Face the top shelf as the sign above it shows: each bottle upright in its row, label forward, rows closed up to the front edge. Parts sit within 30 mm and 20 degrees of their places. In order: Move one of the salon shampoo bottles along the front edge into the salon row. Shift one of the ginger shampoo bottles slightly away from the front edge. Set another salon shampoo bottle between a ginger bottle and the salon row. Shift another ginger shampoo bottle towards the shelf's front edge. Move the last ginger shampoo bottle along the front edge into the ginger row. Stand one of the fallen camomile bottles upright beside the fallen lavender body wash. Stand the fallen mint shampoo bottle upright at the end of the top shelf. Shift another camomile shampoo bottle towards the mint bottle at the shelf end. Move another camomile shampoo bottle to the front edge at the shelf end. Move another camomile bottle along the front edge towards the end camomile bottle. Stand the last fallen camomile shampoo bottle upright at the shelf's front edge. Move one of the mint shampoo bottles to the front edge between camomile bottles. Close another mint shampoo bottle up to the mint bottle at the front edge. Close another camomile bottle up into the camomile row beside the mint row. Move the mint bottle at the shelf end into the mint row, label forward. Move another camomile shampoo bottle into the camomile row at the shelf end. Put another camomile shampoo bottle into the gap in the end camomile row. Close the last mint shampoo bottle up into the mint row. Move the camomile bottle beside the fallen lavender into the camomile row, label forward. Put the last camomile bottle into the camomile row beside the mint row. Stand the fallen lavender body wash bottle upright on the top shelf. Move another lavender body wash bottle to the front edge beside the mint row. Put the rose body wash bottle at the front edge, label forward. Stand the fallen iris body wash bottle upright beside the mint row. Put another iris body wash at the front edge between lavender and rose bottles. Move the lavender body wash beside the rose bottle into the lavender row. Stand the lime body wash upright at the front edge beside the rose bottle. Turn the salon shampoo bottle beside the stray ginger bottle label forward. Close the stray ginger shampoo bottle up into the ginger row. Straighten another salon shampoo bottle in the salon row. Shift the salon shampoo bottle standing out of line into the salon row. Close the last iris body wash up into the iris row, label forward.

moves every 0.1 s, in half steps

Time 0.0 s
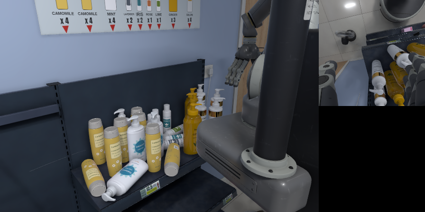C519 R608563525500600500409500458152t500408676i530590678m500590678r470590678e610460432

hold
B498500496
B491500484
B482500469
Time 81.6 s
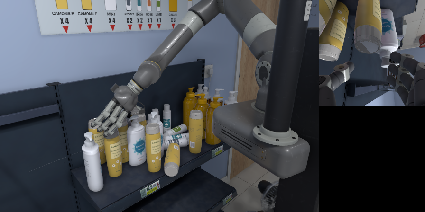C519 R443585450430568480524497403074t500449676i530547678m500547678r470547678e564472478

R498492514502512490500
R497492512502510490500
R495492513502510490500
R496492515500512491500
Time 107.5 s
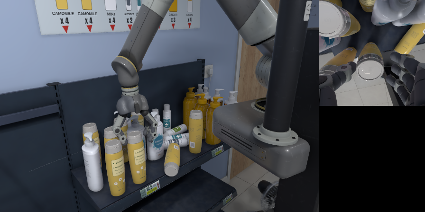C519 R477597441505600502591495541079t500453675i530551678m500556678r470550678e529453408

Ri500499500m500497500r500501500
Ri500495500m500494500r500495500
Rt500499501i500495500m500493500
Rm500494500
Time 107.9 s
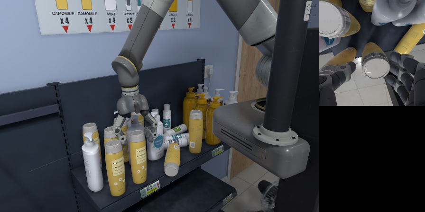C519 R477597441505600502591495541075t500452676i530548678m500550678r470547678e529453408

hold
hold
hold
hold
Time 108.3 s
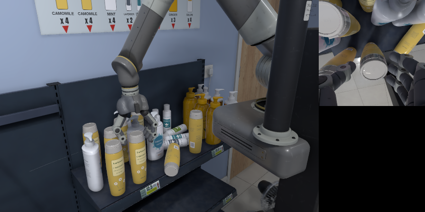C519 R477597441505600502591495541073t500451676i530547678m500547678r470547678e529453408

hold
hold
hold
hold
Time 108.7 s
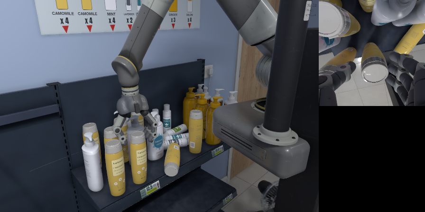C519 R477597441505600502591495541073t500451676i530547678m500547678r470547678e529453408

hold
hold
hold
hold
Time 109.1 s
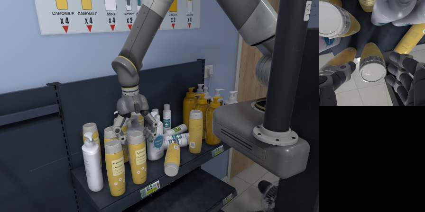C519 R477597441505600502591495541073t500451676i530547678m500547678r470547678e529453408

hold
hold
hold
hold
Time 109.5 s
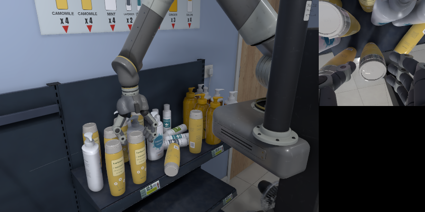C519 R477597441505600502591495541073t500451676i530547678m500547678r470547678e529453408

hold
hold
hold
hold
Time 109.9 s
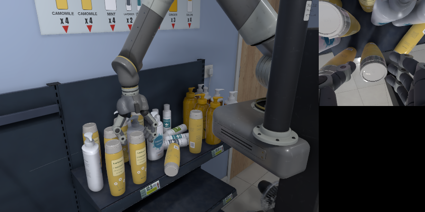C519 R477597441505600502591495541073t500451676i530547678m500547678r470547678e529453408

hold
hold
hold
hold
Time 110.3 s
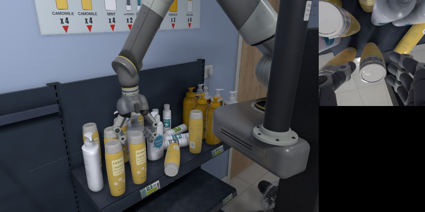C519 R477597441505600502591495541073t500451676i530547678m500547678r470547678e529453408

hold
hold
hold
hold
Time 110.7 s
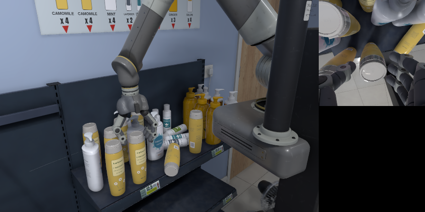C519 R477597441505600502591495541073t500451676i530547678m500547678r470547678e529453408

hold
hold
hold
hold
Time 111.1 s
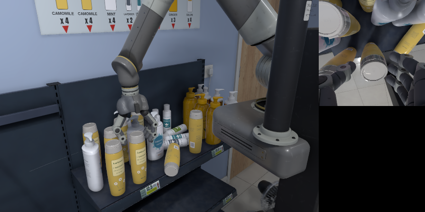C519 R477597441505600502591495541073t500451676i530547678m500547678r470547678e529453408

hold
hold
hold
hold
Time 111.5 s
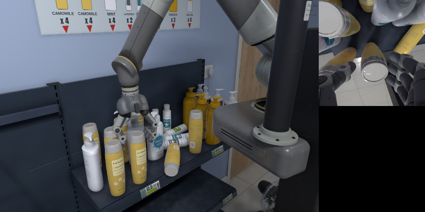C519 R477597441505600502591495541073t500451676i530547678m500547678r470547678e529453408

hold
hold
hold
hold
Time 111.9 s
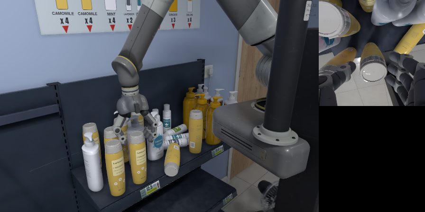C519 R477597441505600502591495541073t500451676i530547678m500547678r470547678e529453408

hold
hold
hold
hold
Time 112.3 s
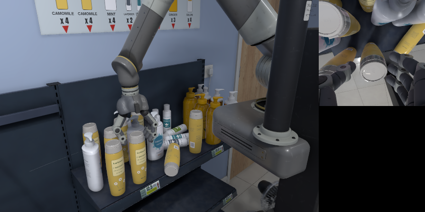C519 R477597441505600502591495541073t500451676i530547678m500547678r470547678e529453408

hold
R500484500
R500468500
R499452498
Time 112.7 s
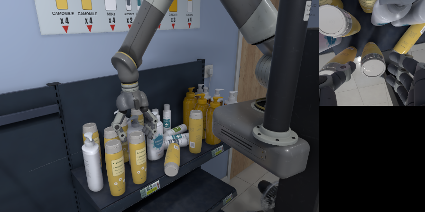C519 R477592441504600502591495541073t500451676i530547678m500547678r470547678e531451408

R497442499
R498448501
R500462500
R500480500
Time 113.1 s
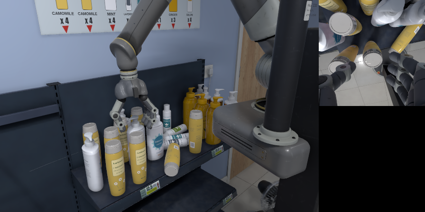C519 R476582441504600502591495541073t500451676i530547678m500547678r470547678e538447406

hold
R500500500
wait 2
Rt500493502i500510501m500506502r500512502
Rt500479504i500532501m500520503r500535501
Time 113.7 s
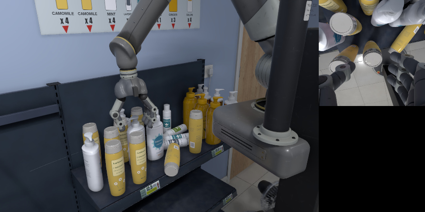C519 R476582441505600502591495541080t500448677i530553679m500551679r470554679e538446406

Rt500465502i500553494m500534502r500552494
Rt500464498i500556484m500535498r500554484
Rt500476496i500541482m500523496r500538482
Rt500488497m500511497r500520488
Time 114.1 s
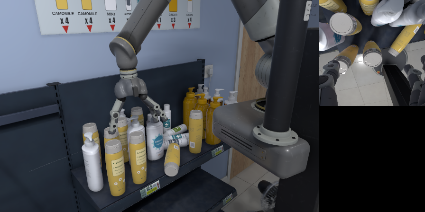C519 R476582441505600502591495541152t500412677i530615665m500588679r470614665e538446406

Rt500494498i500511492r500511492
Ri500508494r500507495
R503502501500502500500r500506495
R512510512501512502500
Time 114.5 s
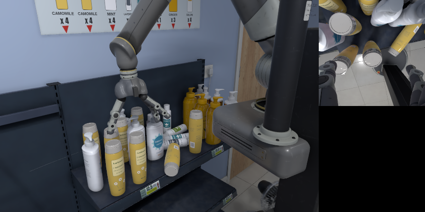C519 R477583441504600502592495540152t500407676i530625657m500591678r470623658e538446406

R525524526502524504500
R544544543504542505500
R556560554507554506500
R553558548507550506500
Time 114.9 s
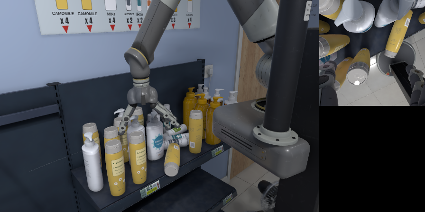C519 R486593451502600504600498508152t500407676i530625657m500591678r470624657e536448408

R543546535506536504500t500505500m500496500
R530530522505522502500t500512500m500488500
R518518509504512500500t500511500m500488500
R511510504t500510499m500489499
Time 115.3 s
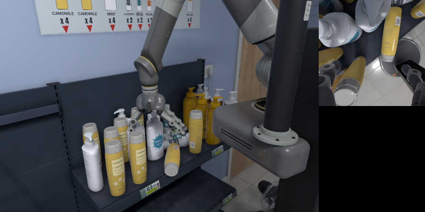C519 R492599455501600507600499492137t500418676i530625657m500578678r470624657e533450409

R510510502503504501500t500508500m500489500
R511510504503504501500t500507500m500488500
R512510503502504499500t500506500m500488500
R512510501502504499500t500507499m500488500
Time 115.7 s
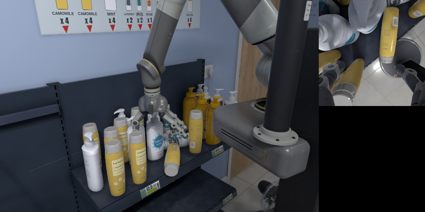C519 R494602456501600509599499489114t500426676i530625657m500564678r470624657e532451409

R511512499502504499500t500507499m500488500
R511512499t500508499m500488500
R510510502501502502500t500509500m500495500
R512510501501504502500t500509500m500495500
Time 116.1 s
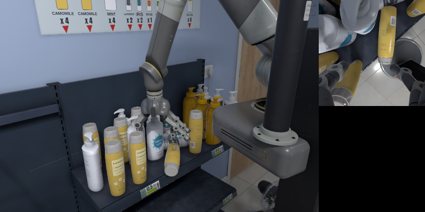C519 R497604456501600510599500487094t500435676i530625657m500553678r470624657e531451410

R512510501t500510500m500496500
R511510499502502499500t500510500
R510510498t500510500
R510512498503502501500t500504500i500499501m500489499r500498502
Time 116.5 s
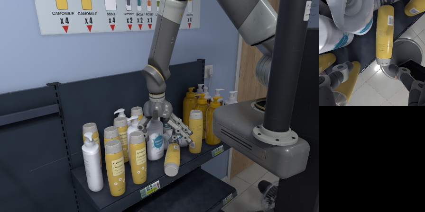C519 R499606456501599511599500485079t500446676i530625657m500549678r470624657e530452410

R513512499i500500499m500499500r500501500
R513512499502502499500t500506500i500499500m500493500r500499501
R510510498502502499500t500503500i500501499m500505500r500501499
R510510498i500503497m500504500
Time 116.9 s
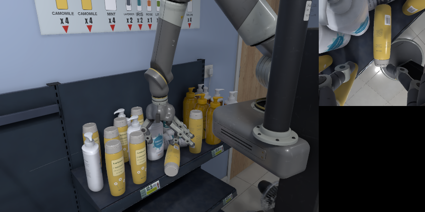C519 R501609455502599512599500483072t500450676i530621660m500545678r470624657e529453410

R510510498503500501500i500503497
R510512498i500505496
R509512496502500499500
R510510498i500505496
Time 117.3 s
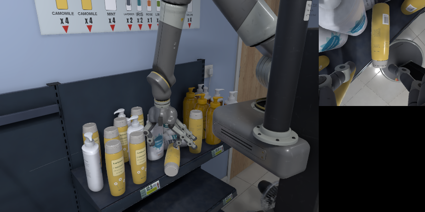C519 R503612455502599514599501484075t500449676i530623659m500548678r470625657e527454410

R512510497503502501500
R512512497503502501500
R509512496502500499500
R507510497502498499500
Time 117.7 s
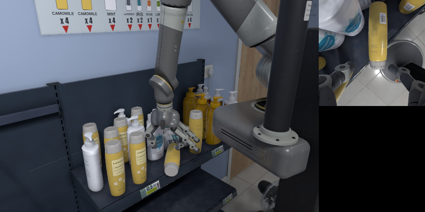C519 R506614454502599515599501483075t500449676i530625657m500548678r470625657e526455410

R509510496
R509510496503500501500
R507510497
R508512494504500498500
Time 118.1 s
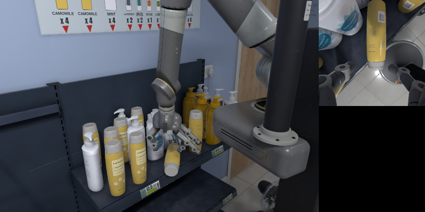C519 R507616453501599517599501483075t500449676i530625657m500548678r470625657e525456411

R508514494504498498500
R511522486505496497500
R513532481508494498500
R512532479508494498500
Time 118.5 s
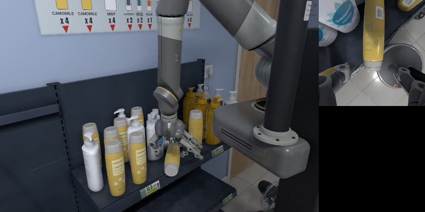C519 R510621451502598521599501486075t500449676i530625657m500548678r470625657e520460407

R507524481505494497500
R502514490
R501504497
hold
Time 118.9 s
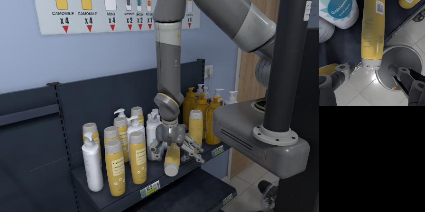C519 R510625448503597523599500489075t500449676i530625657m500548678r470625657e517463405

hold
R502530508
R502560514t500504500m500496500
R501564517t500512500m500488500
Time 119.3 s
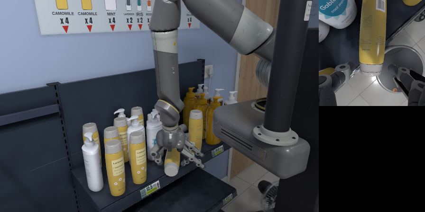C519 R511633450503597523599499489072t500451676i530625657m500546678r470625657e513468410

R501548513t500512500m500488500
R502524504t500512500m500488500
Rt500502500i500499500m500497500
R501500502t500508498i500496503m500486497r500496504
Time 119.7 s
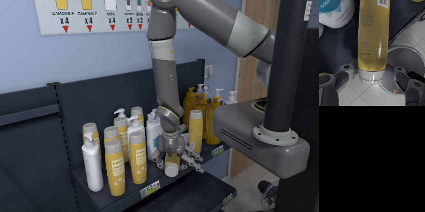C519 R511638451503597523599500489056t500459676i530624657m500539678r470625657e509474415

R503500501t500516496i500493506m500473492r500493506
Rt500521494i500492506m500467489r500493506
R502500499i500492506m500469490r500492506
Rt500523494i500492506m500467490r500492506
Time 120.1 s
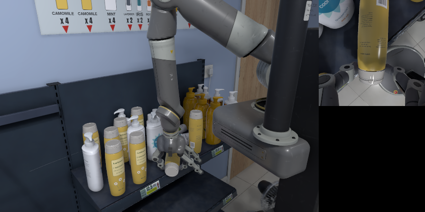C519 R511638451503597523599500489053t500461676i530615664m500536677r470616664e509473416

Rt500522494i500492505r500492506
Ri500492505r500492505
Ri500492505r500492505
Ri500492505r500492505
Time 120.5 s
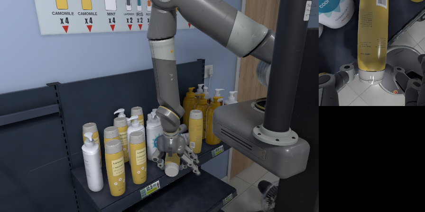C519 R511638451503597523599500489052t500461676i530605671m500536678r470606671e509473416

Ri500492504r500492505
R500494500i500491504
R500484500
R501462502
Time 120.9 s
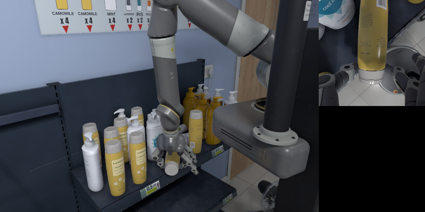C519 R511635451503597523599500489052t500461676i530596675m500536678r470599675e510472415

R503440505
R502428508
R501426513
R503428516
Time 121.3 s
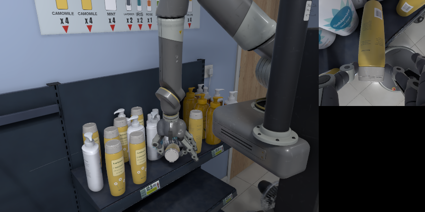C519 R512620454503597523599500489051t500461676i530595675m500535678r470599675e520460408

R501432522
R502434528e545462479
R504436533
R507442543
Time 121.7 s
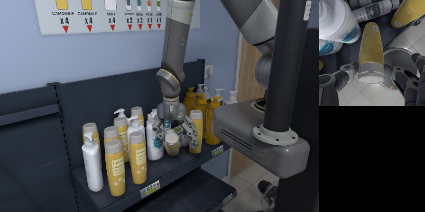C519 R512606460503597523599500489051t500461675i530595675m500535678r470599675e530451404

R506448550
R504456557
R506464561498500501500
R507472554492500502500
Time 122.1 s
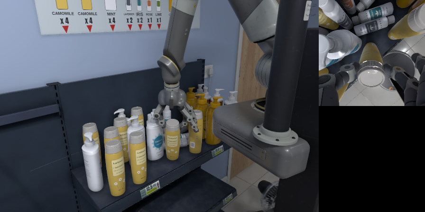C519 R514597473502598521599500489049t500462675i530595675m500534678r470599675e537447409

R505478544486500502500
R504482529475500503500
R501486513467500504500e512504559
R498490505478500504500e503506534
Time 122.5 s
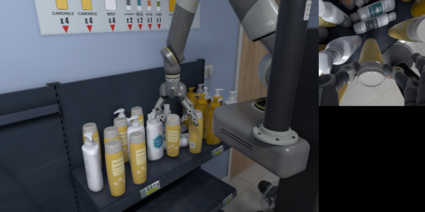C519 R514594478500600501599500489049t500462675i530595675m500534678r470599675e541447421

Re503502512
hold
R502496499
hold
